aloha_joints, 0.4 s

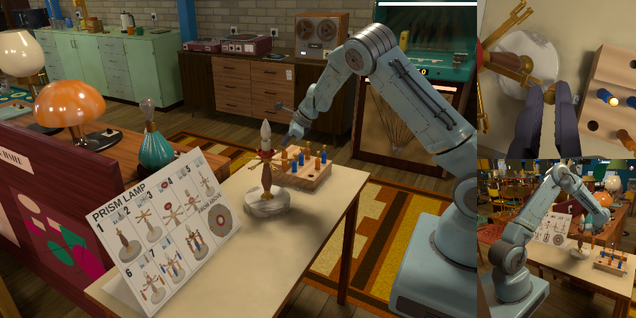R joints 5 43 -29 98 63 54 59, 651 -171 214, 53 25 -81, 42 -91 0, 13. Torso joints 525. Camera 113 850 760, 52 -71 -47, -82 -56 -6
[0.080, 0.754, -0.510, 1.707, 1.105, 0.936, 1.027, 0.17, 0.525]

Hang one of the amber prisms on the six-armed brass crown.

[0.073, 0.752, -0.511, 1.709, 1.107, 0.931, 1.035, 0.00, 0.525]
